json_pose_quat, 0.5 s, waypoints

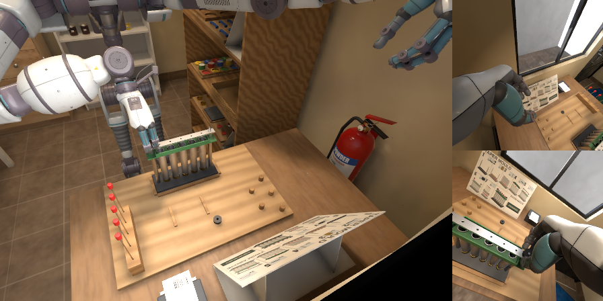R 511 15 247, 1 1 -100, 100 -1 1, 20, tips 23 37 153, 33 76 154, 9 78 155. L 809 542 596, -26 -47 -85, -96 21 18, 42, tips 22 -27 153, 30 -89 155, 6 -89 154. Base. Camera 1145 -17 807, -63 32 -71, 41 91 4
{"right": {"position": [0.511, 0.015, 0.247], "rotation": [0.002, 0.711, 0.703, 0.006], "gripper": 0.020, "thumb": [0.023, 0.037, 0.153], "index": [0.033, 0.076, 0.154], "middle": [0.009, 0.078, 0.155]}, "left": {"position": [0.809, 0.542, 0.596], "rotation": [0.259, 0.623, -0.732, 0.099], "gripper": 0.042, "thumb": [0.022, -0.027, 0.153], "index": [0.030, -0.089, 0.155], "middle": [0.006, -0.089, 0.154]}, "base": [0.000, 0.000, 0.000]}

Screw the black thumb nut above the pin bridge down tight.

{"right": {"position": [0.512, 0.013, 0.246], "rotation": [0.001, 0.531, 0.847, 0.001], "gripper": 0.025, "thumb": [0.023, 0.033, 0.153], "index": [0.033, 0.080, 0.154], "middle": [0.009, 0.083, 0.155]}, "left": {"position": [0.809, 0.541, 0.596], "thumb": [0.022, -0.026, 0.153], "middle": [0.006, -0.090, 0.155]}}
